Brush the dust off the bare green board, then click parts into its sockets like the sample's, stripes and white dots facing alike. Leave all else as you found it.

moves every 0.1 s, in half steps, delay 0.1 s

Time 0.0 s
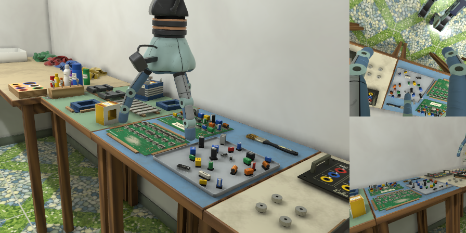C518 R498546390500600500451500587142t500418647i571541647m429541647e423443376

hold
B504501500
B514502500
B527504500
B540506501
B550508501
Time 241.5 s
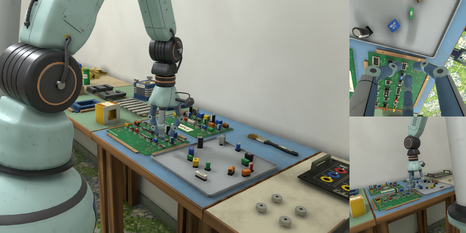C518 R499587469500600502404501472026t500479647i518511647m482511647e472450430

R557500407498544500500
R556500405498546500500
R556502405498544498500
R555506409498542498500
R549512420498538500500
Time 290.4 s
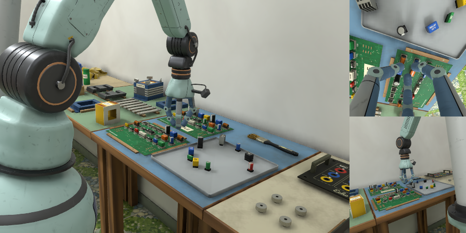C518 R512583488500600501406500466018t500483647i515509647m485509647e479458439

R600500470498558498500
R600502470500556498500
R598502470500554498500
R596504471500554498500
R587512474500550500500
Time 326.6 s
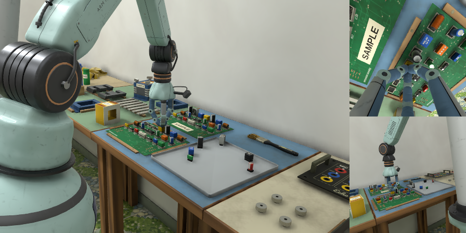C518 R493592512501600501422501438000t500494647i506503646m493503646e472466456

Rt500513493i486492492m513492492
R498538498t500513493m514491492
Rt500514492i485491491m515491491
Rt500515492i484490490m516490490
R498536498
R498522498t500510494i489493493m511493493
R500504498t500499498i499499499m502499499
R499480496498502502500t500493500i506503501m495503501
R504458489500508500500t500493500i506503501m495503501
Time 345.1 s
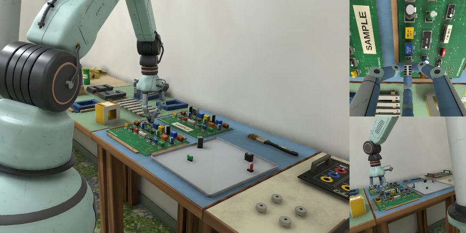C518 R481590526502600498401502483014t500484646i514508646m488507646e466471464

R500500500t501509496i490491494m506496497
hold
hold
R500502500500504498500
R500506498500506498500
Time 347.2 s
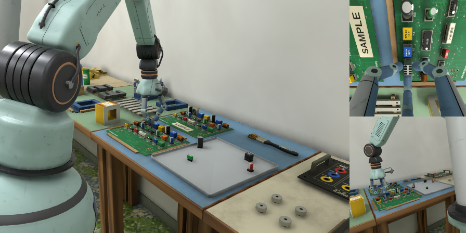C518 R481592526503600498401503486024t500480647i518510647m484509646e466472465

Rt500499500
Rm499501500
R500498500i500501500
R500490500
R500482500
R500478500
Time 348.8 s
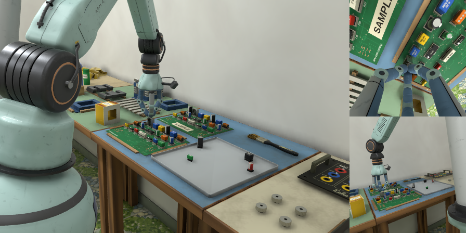C518 R482588525500600501422501437001t500492647i507504647m491505647e467468461

R500514500m505498500
R500516500t500503499i496497498m503499499
R500522500t500507496i491494495m508495495
R500530500
R500534500t500508496i491494495
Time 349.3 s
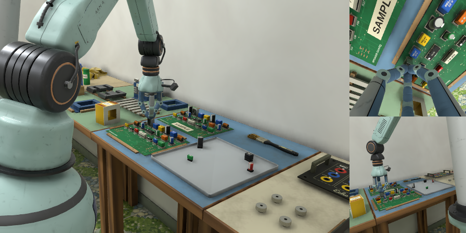C518 R482589525501600501422501437000t500492648i505504646m493504646e467469462

R500536500t500509495i490494495m509495495
R500538500t500510495i489493494m510495495
Rt500511494m511494494
Ri487492493m512494493
Rt500512493i486491492m513493492
hold
R498534500t500513493i485491491m514492492
R498522500t500508496i491494495m509495495
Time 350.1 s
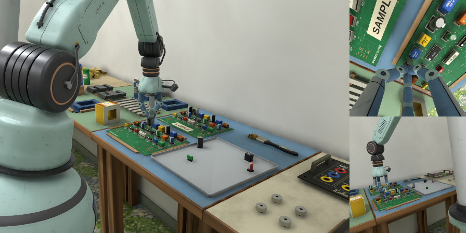C518 R482590525501600502422502437000t500493647i504503645m494503645e467469462

R500504498498502500500t500500498i500499499m501500499
R508480490498508500500t500494500i507503501m495503501
R520460476500520500500t500493500i507504501m495504501
R541458454500538500500t500489500i511506501m491506501
R560474437500554500500t500492500
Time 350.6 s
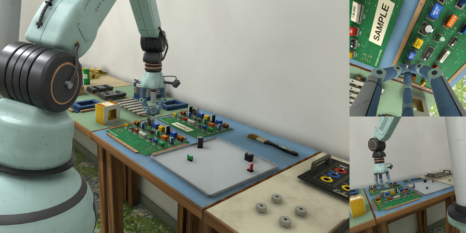C518 R487583520501600501413501451012t500485646i512507646m488507646e468464456

R570488427500564500500
R572496424500566500500
R570500423500566500500
R573502422500568500500
R573502422498566500500
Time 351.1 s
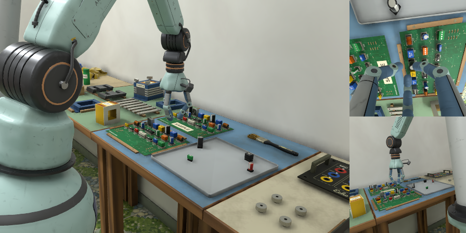C518 R507582499500600501401500512024t500480646i517510646m483510646e475459445

R570502427498564500500
R565508432500560500500
R556514439500552500500
R539518458498536500500
R522522478498520498500
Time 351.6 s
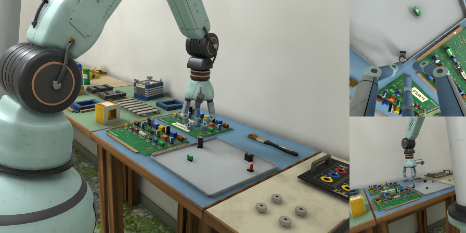C518 R523584482500600501419499558024t500480646i517510646m483510646e482459438

R508516490
R502504498500502500500
hold
hold
R500510502500498498500
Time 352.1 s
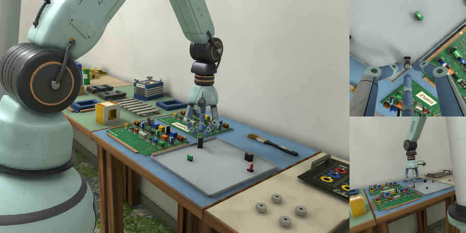C518 R524586481500600501421500562024t500480646i517510646m483510646e483460438

R500522502
R500526500500498500500
R500524500
R500514500
hold
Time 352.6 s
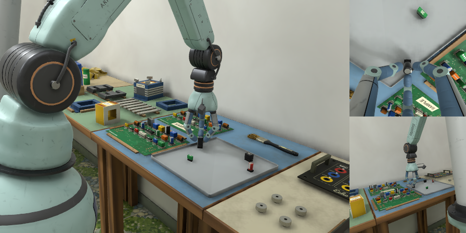C518 R524592481501600501420500561024t500480646i517510646m483510646e486463441

hold
Rt500504500i496498500m504498500
hold
Rt500504500i496498500m504498500
Rt500504500i496497500m504497500
Rt500499500i499500500m500499500
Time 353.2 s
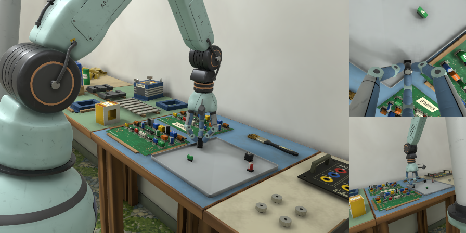C518 R524592481501600501420500561016t500484647i514508647m486508647e486463441

R500502500t500503498i495497497m504497497
Rt500506497i492495495m509495495
Rt500509496i490494494m511494494
hold
hold
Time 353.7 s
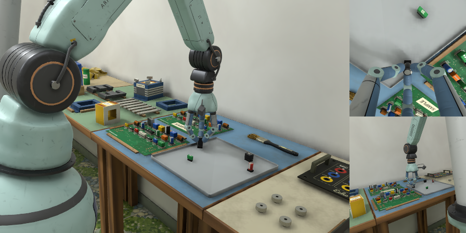C518 R524592481501600501420500561013t500485646i513507646m487507646e486463441

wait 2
R500498500
R500494500
R500482500
R498472502500498500500
R488458514500494500500
R475448529500488500500
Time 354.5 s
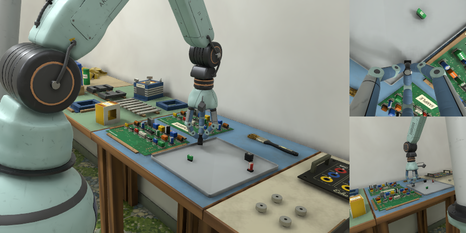C518 R524587482501600501420500560013t500485646i513507646m487507646e483460439

R457456546498480500500
R442472563500472500500
R434486573500468500500
R432496573500468500500
R432500575500468500500
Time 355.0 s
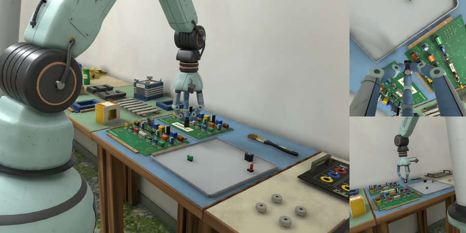C518 R510579497501600500408501540013t500485646i513507646m487507646e475458444

R430500575500466500500
R430500575502466502500i491496496
R432500575502466502500
R434502573500468500500
R434504573502468500500
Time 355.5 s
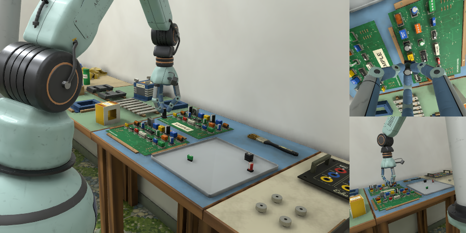C518 R490579517501600501400501509013t500485646i513507646m487507646e468462454

R439510566502472502500
R447518556502476502500
R466530537500482500500
R483538519500490500500
R494538509
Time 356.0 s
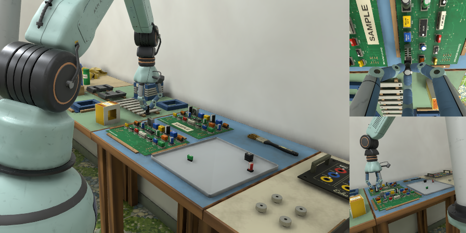C518 R477584531501600501401501486013t500485646i513507646m487507646e464469464

R498532502
R500518498
hold
hold
hold
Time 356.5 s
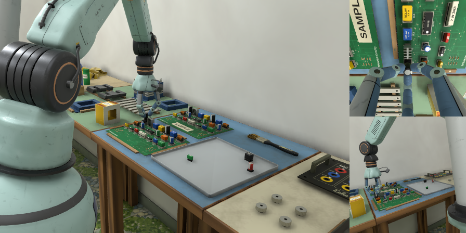C518 R476589532501600501401501486013t500485646i513507646m487507646e464472466

R502502500500498502500
R502506500
R500506500
R500506500
R500506500
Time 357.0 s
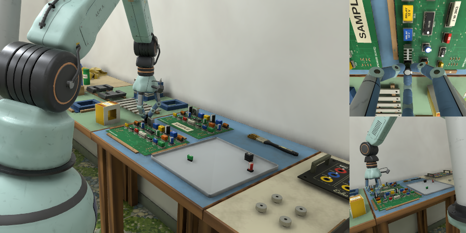C518 R477591532500600502401500485013t500485646i513507646m487507646e464472466

R500506500
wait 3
Rt500504498i495498498m505497497
Rt500500501i499500500m501500500
Rt500498500i502501500m498501500
Rt500497500i503501500m497501500
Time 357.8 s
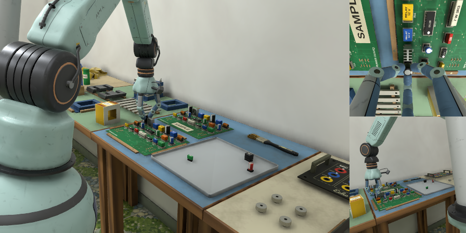C518 R477591532500600502401500485015t500484647i513508646m486508646e465473466

hold
Rm499501500
Rt500499500i501501500m499501500
Rt500499500i501501500
Rt500499500i501501500m499501500
Rt500499500
R500494500
R500484500
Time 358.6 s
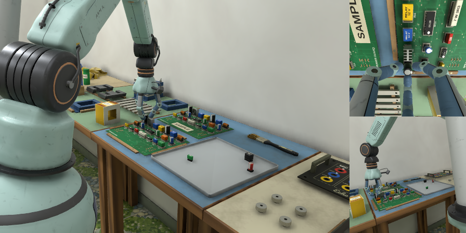C518 R477591532500600502401500485023t500481646i517509646m483510646e464472466

R500478500
R500478500
R500482500500492500500t500504500i496498500m504498500
R500488500500478500500
R500494500498462500500t500504500i496498500m504498500
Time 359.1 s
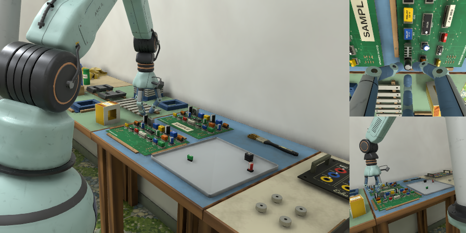C518 R477586532500600502402500481019t500482646i515509646m484509646e464470464

R500498500498444500500t500504500i496498500m504498500
R498500500500442500500t500504500i496498500m504498500
R498500500500454498500t500504500i496498500m504497500
R500502500500470498500t500504500i496497500m504497500
R500508500t500504500i496497500m504497500
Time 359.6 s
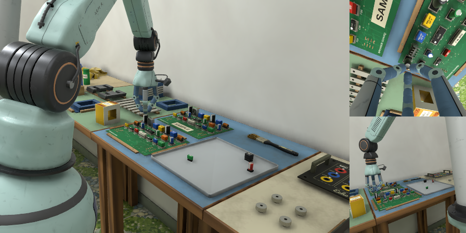C518 R476586532500600501420501440007t500489646i510506647m490506647e464470465

R500512500t500504500i496497500m504498500
R500514500t500504500i495498500m505498500
R500514500t500505500m504498500
R500516500t500504498i494497497m506497497
R500526500t500505497i493496496m507496496
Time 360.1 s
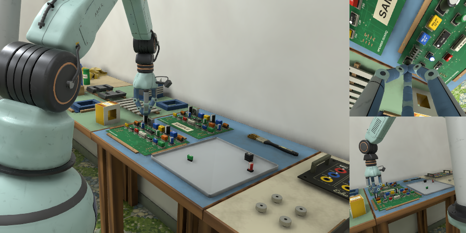C518 R476588532501600501422501438000t500492648i507504648m493504648e464471465

R500532500t500505497
R502536500t500505498
R502538502t500507497i490495496m510495496
R502538502498500500500
Rt500507497
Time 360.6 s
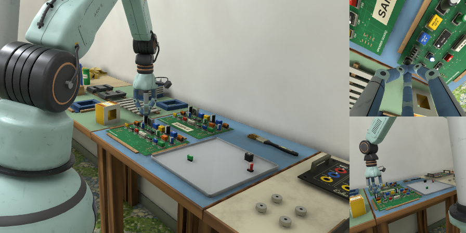C518 R476588532500600502422501438000t500493647i507503647m493503647e464472466

hold
hold
R500524500t500506497i491496496m508496496
R500506500t500501498i497499498m503499498
R502472500t500495499i503503499m497503499
R501436496500504500500t500495500i504503500m496503500
